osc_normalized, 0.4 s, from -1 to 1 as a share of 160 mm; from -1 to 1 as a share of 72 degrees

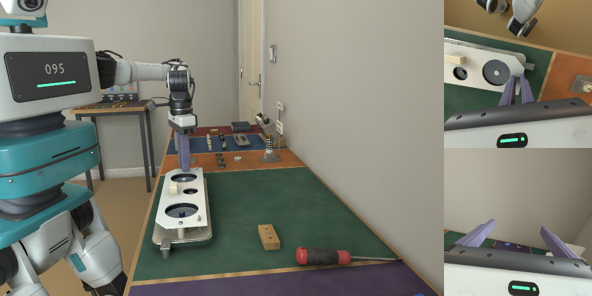R 428 -273 496, 91 41 -7, 42 -90 11, 128. L 298 279 68, 0 0 -100, -72 69 0, 14. Base. Camera 737 -504 395, -35 89 -29, 93 36 -3

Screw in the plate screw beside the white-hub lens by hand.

[0.000, 0.000, 0.000, 0.000, 0.000, 0.000, -1.00, 0.000, 0.000, 0.000, 0.001, 0.001, 0.624, 0.79, 0.000, 0.000, 0.000]
